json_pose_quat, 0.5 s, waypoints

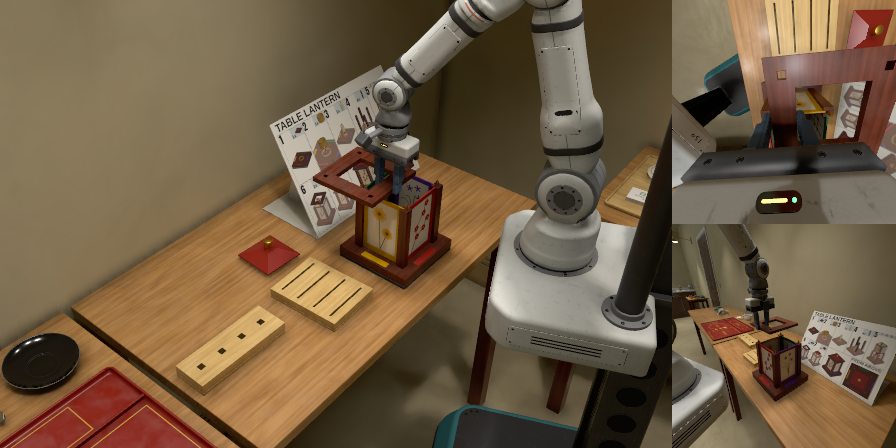R 420 -52 255, 0 1 -100, 93 -38 0, 34. Base. Camera 150 1284 1193, 22 -76 -61, -96 -28 0
{"arm": {"position": [0.420, -0.052, 0.255], "rotation": [0.003, -0.830, -0.557, -0.004], "gripper": 0.034}, "base": [0.000, 0.000, 0.000]}

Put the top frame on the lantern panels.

{"arm": {"position": [0.353, -0.110, 0.239], "rotation": [-0.001, -0.835, -0.550, -0.002], "gripper": 0.024}}
